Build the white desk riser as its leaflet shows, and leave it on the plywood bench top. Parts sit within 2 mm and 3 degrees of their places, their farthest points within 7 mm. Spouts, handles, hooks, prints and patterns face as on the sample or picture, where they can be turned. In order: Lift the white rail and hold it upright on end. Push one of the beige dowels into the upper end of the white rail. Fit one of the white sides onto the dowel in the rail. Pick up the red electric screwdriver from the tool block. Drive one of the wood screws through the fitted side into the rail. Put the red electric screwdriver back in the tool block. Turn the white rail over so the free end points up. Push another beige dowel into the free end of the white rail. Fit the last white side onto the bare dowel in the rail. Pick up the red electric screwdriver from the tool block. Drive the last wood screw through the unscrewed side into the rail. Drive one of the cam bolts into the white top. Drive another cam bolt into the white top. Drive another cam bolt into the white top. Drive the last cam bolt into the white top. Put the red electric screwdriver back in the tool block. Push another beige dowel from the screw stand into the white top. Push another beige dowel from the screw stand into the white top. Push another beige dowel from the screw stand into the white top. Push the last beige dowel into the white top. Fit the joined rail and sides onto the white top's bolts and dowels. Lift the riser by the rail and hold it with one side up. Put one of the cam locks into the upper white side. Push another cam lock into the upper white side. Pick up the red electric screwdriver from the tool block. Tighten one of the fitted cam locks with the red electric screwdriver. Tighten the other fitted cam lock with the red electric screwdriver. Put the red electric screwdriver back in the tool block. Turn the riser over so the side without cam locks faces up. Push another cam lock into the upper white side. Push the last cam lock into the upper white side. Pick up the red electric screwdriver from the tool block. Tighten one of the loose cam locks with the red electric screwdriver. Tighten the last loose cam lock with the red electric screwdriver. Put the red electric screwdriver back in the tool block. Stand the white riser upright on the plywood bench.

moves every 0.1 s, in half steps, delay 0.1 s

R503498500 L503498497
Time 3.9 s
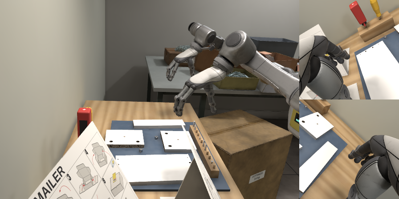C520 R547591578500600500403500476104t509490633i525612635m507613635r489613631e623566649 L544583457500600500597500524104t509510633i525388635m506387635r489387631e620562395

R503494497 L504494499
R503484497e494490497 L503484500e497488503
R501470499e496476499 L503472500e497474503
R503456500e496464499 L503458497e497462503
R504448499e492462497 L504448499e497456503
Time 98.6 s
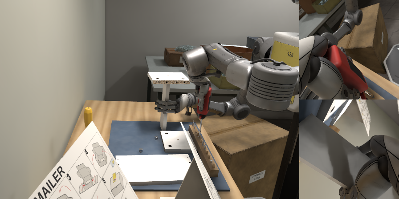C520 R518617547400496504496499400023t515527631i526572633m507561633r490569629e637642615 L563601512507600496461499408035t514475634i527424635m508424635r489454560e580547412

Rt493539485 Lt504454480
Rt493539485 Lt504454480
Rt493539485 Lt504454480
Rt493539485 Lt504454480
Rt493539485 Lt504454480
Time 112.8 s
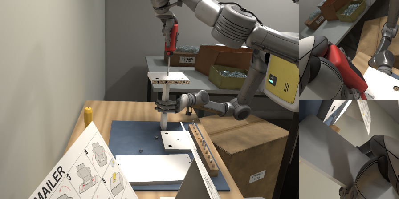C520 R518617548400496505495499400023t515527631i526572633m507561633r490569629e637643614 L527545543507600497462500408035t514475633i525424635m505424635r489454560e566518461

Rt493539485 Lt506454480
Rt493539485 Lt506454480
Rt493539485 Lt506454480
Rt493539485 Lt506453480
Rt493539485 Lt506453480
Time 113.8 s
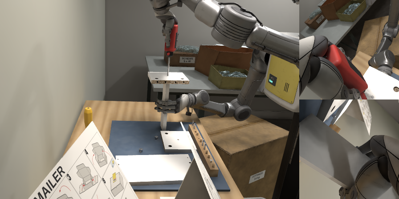C520 R518617548400496505495499400023t515527631i526572633m507561633r490569628e638643613 L527545543507600497462500407035t514475633i525423635m505425635r489454560e566518460

Rt493539485 L500526497t506454480
Rt493539485 L500528497t506454480
Rt493539485 L499530499t506454480
Rt493539485 L499530499t506454480
Rt493539485 Lt506454480
Rt493539485 Lt506454480
Rt493539485 Lt506454480
Rt493539485 Lt506454480
Rt493539485 Lt506454480
Rt493539485 Lt506454480
Rt493539485 Lt506454480
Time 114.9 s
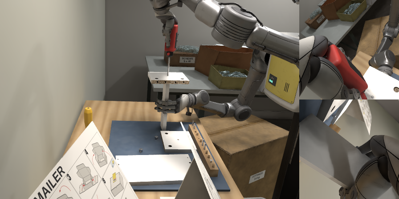C520 R518617548400496506494499400023t515527631i526572633m507561633r490569628e638643613 L527545543507600498463500407035t514475633i524423635m505425635r489454560e565518460

Rt493539485 L499526499t506454480
Rt493539485 L499518499t506454480
Rt493539485 L500504497t506454480
Rt493539485 L500488497t506454480
Rt493539485 L497474494500502500500t506454479
Rt493539485 L492464486500494500500t506453480m500525489
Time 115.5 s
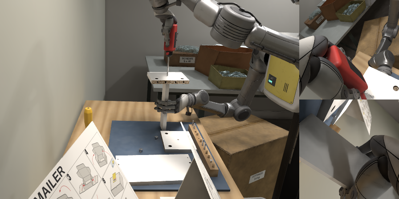C520 R518617548400497505495499400023t515527631i526572632m507561633r490569628e638643613 L526543543508600497462500408035t514476633i525424635m506424635r489454560e566517461

Rt493539485 L478468468501484501500t506453480e509482483
Rt493539485 L463480450501474501500t506453480e508486470
Rt493538485 L450492440500468500500t506453479e509492466
Rt493539485 L445496434500464500500t506453479
Rt493539485 L445496434500462500500t506453479
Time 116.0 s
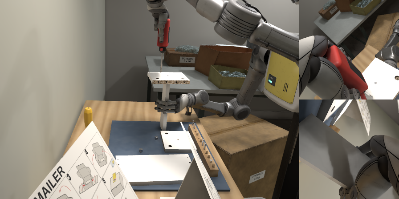C520 R518617547400496504496499400022t515528631i526572633m507561633r490569628e637643615 L517539533508600499481501402035t514476633i525424635m506424635r489454560e567514456

Rt493538485 L445498434500462500500t506453479
Rt493538485 L445498434500462503500t506453479
Rt493538485 L445498434500462503500t506453480i497526492
Rt493538485 L446498435500462500500t506453480e507496482
Rt493538485 L443498435500462500500t506453479e506496489
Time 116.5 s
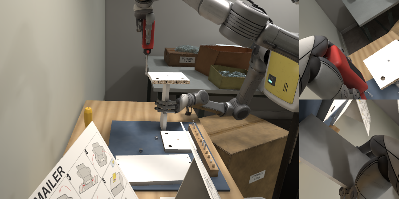C520 R518617547400496504496499400022t515528631i526572633m507561633r490569628e637642615 L500539514508600503519501402035t514476633i525424636m506424635r489454560e570514446

Rt493538485 L445496437499462501500t507453479i498526491e504496493
Rt493538485 L445500437499462501500t507453479e503502494
Rt493538485 L449510438499462501500t507453479e503504492
Rt493538485 L452524444501462501500t507453479e500512486
Rt493538485 L457540450500462503500t507453479e500520477
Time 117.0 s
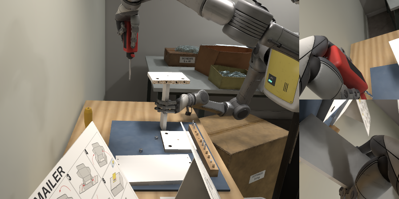C520 R518617547400496504496499400022t515528631i526572633m507561633r490569628e637642615 L485542499507600505551501414035t514476633i525424636m506424635r489454560e571514442

Rt493538485m500495498 L460554453499462501500t507453479e502524476
Rt493538485 L463560455499462501500t507453479
Rt493538486 L464560457500462500500t507453479
Rt493538485m499496499 L464560457501462501500t507453479
Rt493538485 L464560457500462503500t507453479
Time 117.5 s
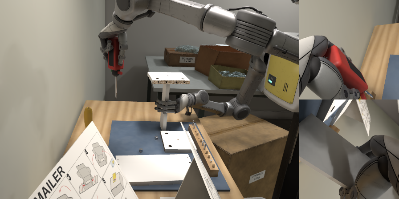C520 R518617547400496504496499400022t515527631i526572633m507560633r490569628e637642615 L474557487505600508577501436035t514476633i525424636m506424635r489454560e571520435

Rt493539485 L464562457499462501500t507453479
Rt493538485m500495498 L463560458500462500500t507453479e493524504
Rt493538485 L463560458500462500500t507453479e490524510
Rt493538485 L463560458499462501500t507453479e490526513
Rt493538485m500496499 L464560460499462501500t507453479e487532518
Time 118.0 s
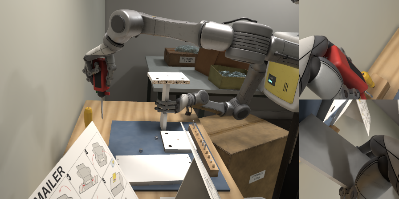C520 R518617547400496504496499400022t515528631i526572633m507560632r490569628e637642615 L463574475503600509594500466035t514476633i525424636m506424635r489454560e570526435

Rt493538485 L463562458499462501500t508453479e487536524
Rt493538485 L464558460499464501500t508453479e485534531
Rt493538485 L468552464499466501500t508453479
Rt493538485 L476540473499474501500t508453479
Rt493538485 L488526484500484503500t508453479
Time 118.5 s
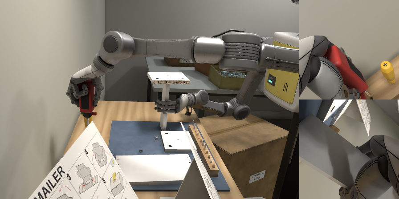C520 R518617547400496504496499400022t515528631i526572633m507561633r490569628e637642615 L454587466501600509600500494035t514476633i525424636m506424635r489454560e567533439

Rt493538485 L494508494500492503500t508453479
Rt493538485 Lt508453479
Rt493538485 L504496501t508453479
Rt493538485 Lt508453479
Rt493538485 L506498500t508453479
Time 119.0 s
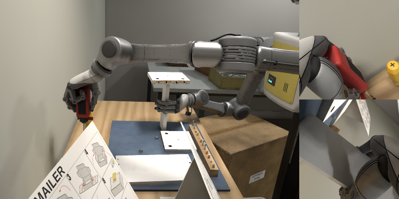C520 R518617547400496504496499400022t515528631i526572633m507561633r490569628e637642615 L453590464499600509600501499035t514476633i525424636m506424635r489454560e566535441

Rt493538485 L506502500t508453479
Rt493538485 L506510500
Rt493538485 L506516500497500500500
Rt493538485 L504522501
Rt493538485 L504520501
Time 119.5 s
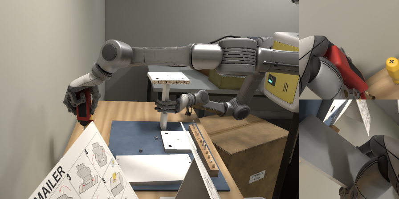C520 R518617547400496504496499400022t515528631i526572633m507561633r490569628e637642615 L453593464499600508600501499035t514476633i525424636m506424635r489454560e566536441

Rt493538485i498486496 L504520499
Rt493538485 L504524499
Rt493538485i498486497 L506536500
Rt493538485m499495499 L506544500
Rt493538486 L506548500
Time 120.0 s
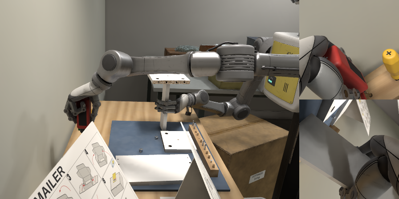C520 R518617547400496504496499400022t515528631i525571632m507561633r490569628e637642615 L453601464499600508600501499035t514476633i525424636m506424635r489454560e566541441

Rt493538485 L504542501
Rt493538485m500494498 L504534501
Rt493539485 L506518500
Rt493538485 L506508500e497508511
Rt493538485 L506500500e493502513
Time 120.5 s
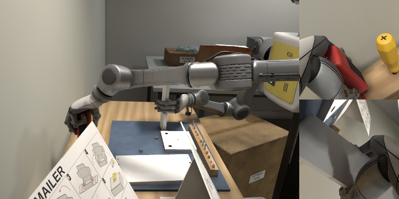C520 R518617547400496504496499400022t515528631i525571632m507561633r490569628e637642615 L453611464499600508600501499035t514476633i525424636m506424635r489454560e565547441

Rt493538485 Le497500511
Rt493538485
Rt493538485
Rt493538485
Rt493538485
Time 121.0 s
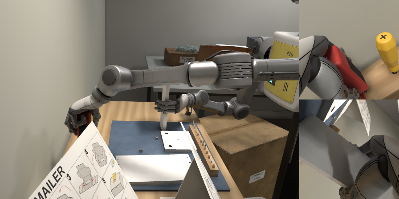C520 R518617547400496504496499400022t515528631i525571632m507561633r490569628e637642615 L453611464499600508600501499035t514476633i525424636m506424635r489454560e565546442

Rt493538485
Rt493538485 L506496503
Rt493538485
Rt493538485
Rt493538485
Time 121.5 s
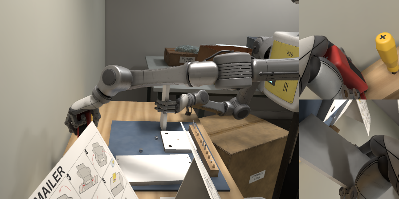C520 R518617547400496504496499400022t515528631i525571632m507561633r490569628e637642615 L453611464499600508600501499035t514476633i525424636m506424635r489454560e565546442

Rt493538485
R504498499499498501500t493538485 L507496502t505474493i499514496m500513495
R507496499494498500500t493538485 Lt500499500i500501500m500501500
R513488499486494497500t493538485r500496500 Lt500501500i500499500m500499500
R518480496476490492500t493538485
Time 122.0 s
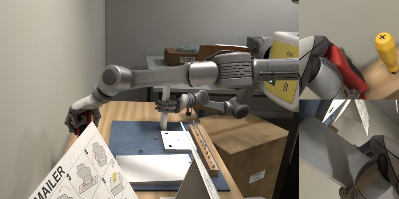C520 R519617547400498502498495400022t515528631i525571632m507561633r490569628e637641618 L453611464499600508600501499039t514478634i525422636m506422636r489454560e565546441

R521472496469486491500t493538485 L507496502t500500499i500499500
R526470495465486489500t493538485r500495499 Lm500500499
R526468495465486489500t493538485 L506494500t499504500i500496500m500496500r500500501
R526468495466484488500t493538485e442440598 L506492500t499507500i500492499m500492499r500502505
R524472496466484488500t493538485 L506480500t499508501i500490500m500490500r500503507
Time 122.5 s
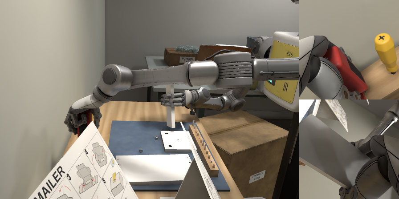C520 R524611545401505490507468406022t515528631i525571632m507561633r490569629e634636629 L453610465499600508600501499045t514480633i525419636m506419636r489454561e566546441

R524474496468486487500t493538485 L504464501t499508501i500491500m500490500r500503507
R524472496468488484500t493538485 L503444500t499504500i500496500m501495500r500501506
R527470493469488482500t493538485 L506430500m501499500
R527470493471490481500t493538485 L507424499
R524470493471490478500t493538485 L506426500m500501500r500500501e498466513
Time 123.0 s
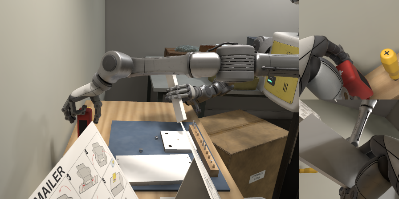C520 R530605544404514476511440421022t515528631i525571632m507561633r490569629e621619649 L453599465499600508600501499063t512488634i525410636m507409635r489457570e566541440

R524472493472490477500t493538485m499494497 L504442499e497472517
R523472495472490477500t493538485 L504458499
R524472493472492477500t493538485r500495499 L504478499
R524472493472492477500t493538485m500495499
R520474492474492475500t493538485
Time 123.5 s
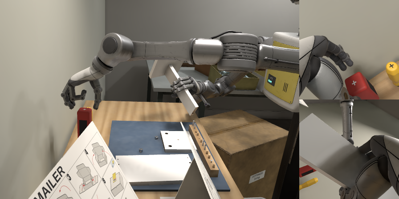C520 R537598542412527461500418442022t515527631i525571632m506560632r490569629e624621649 L453587465499600508600501499062t512488633i525410636m507410635r489457571e566533441

R511476492476494473500t493538485 L506498500
R499484487478494471500t493539485e473492495
R488490481479494470500t493539485
R479494478479494470500t493539485
R476496478479492470500t493539485
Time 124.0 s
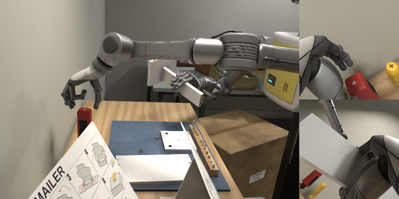C520 R536595538423539450482410459022t515527631i525571632m507560633r490568629e621621647 L453587465499600508600501499062t512488633i525410636m507410635r489457571e566533441

R476494478481492471500t493539485
R476494478482494470500t493539485
R476494478484494469500t493539485
R475494480485492467500t493539485
R473494481485492467500t493539485e443464502
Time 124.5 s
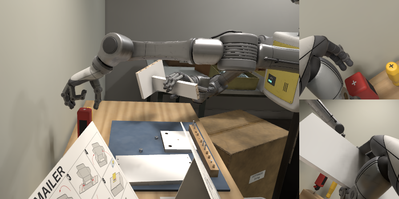C520 R530595532439548437458413474022t515527631i525571632m507560633r490569629e610618645 L453588465499600508600501499062t512488633i525410636m507410635r489457571e567533440

R472496482485492467500t493539485i499487497r500495498e446464502
R472498488486492469500t493539485
R470500492488492467500t493539485
R469502497488492467500t493539485r500496499
R468504498485490467500t493539485
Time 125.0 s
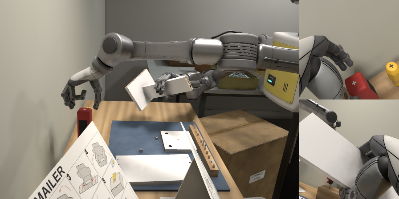C520 R522596528463554424432428482022t515527631i525571632m507560633r490568628e597609646 L453588465499600508600501499062t512488633i525410636m507410635r489457571e567533440

R466506499485490467500t493539485
R465506498486490469500t493539485
R466506497486490469500t493539485
R466504497486490469500t493539485
R466506499486490469500t493539485
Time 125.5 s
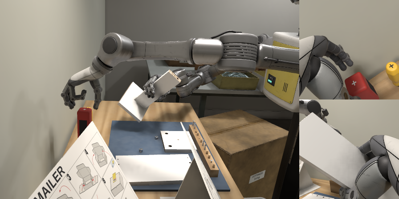C520 R513599527487549414415450484022t515527631i525571632m507560633r490568628e589602646 L453588465499600508600501499062t512488633i525410636m507410635r489457571e567533440

R466506499486490469500t493539485
R466508497485490467500t493539485
R466508497484490469500t493539485
R466508497484490471500t493539485
R468508498482490473500t493539485
